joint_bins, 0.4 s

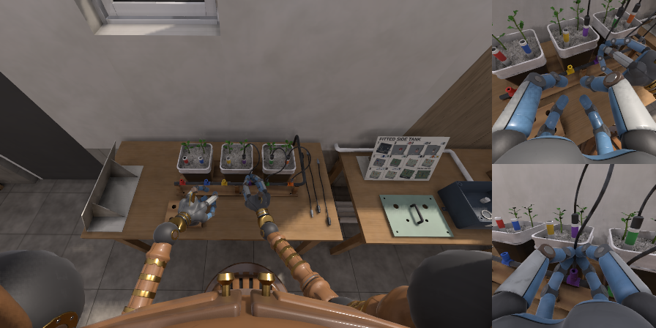R joints -35 -11 5 73 23 31 115, 611 -18 184, 95 31 1, 23 -67 -71, 6, tips 0 -10 177, 14 3 177, 4 15 175, -12 -3 175. L joints -19 -36 12 121 32 -35 105, 483 168 247, 74 -35 -57, 7 -81 59, 41, tips 0 30 179, 30 0 179, 0 -31 179, -30 0 179. Torso joints 617. Base. Head 0 57. Camera 102 1 1116, 54 0 -84, 0 -100 0

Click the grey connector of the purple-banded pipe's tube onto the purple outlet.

125 135 131 109 122 139 135 0 128 128 128 128 128 128 128 128 128 128 128 128 128 128 128 128 128 128 128 53 128 128 128 128 128 128 128 128 128 128 128 128 128 128 128 128 128 128
